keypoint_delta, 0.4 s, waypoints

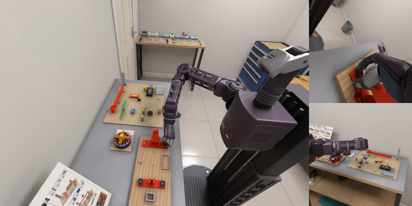R 99 717 471, -30 95 -9, 28 0 -96, 29, tips 13 21 104, 20 60 106, 6 66 106, -8 34 55, -18 33 50. Base. Camera 1614, 3 66 75, 100 -4 0

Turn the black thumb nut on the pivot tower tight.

R491501477502501495499501504t499499500i499499499m498493500r500500500l500500500 B500500500
